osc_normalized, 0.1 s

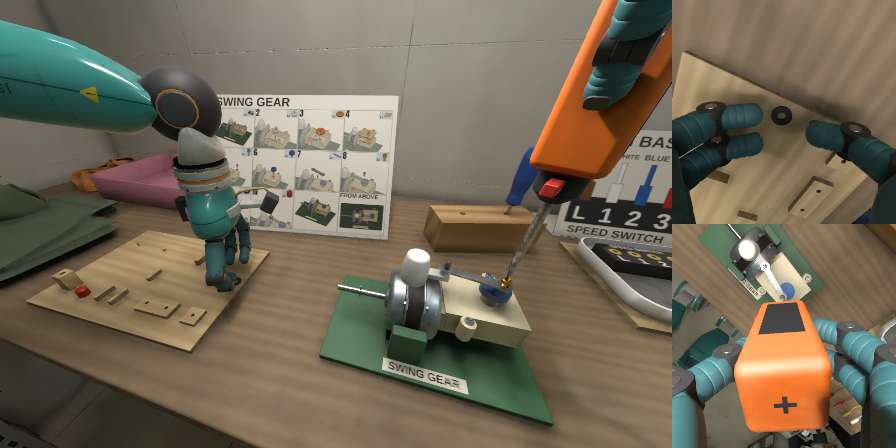R 373 -147 290, 2 1 -100, 67 -74 1, 36, tips 0 -26 145, 12 26 146, -12 27 146. L 444 193 32, 0 1 -100, -97 -25 0, 28, tips 0 23 130, 12 -22 131, -12 -22 131. Base. Head 5 32. Camera 197 8 287, 84 8 -53, 9 -100 0

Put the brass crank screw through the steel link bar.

[-0.002, -0.001, -0.002, 0.000, 0.006, 0.000, 0.67, 0.000, 0.000, 0.000, 0.000, 0.000, 0.000, 0.000, 0.000, 0.000, 0.000, 0.000, 0.000, 0.000, 0.000, 0.000, 0.56, 0.000, 0.000, 0.000, 0.000, 0.000, 0.000, 0.000, 0.000, 0.000, 0.000, 0.000, 0.000, 0.000, 0.000]
